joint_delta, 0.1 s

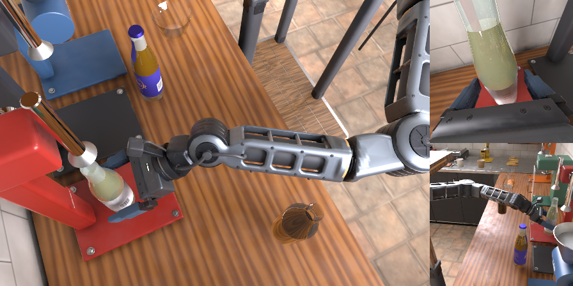R joints 33 79 88 89 140 38 -44, 447 -770 88, -9 -89 -46, -100 10 1, 94. Torso joints 283. Camera 668 -671 706, -35 19 -92, 42 91 3

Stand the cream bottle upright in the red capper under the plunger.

R484502497527500513496500
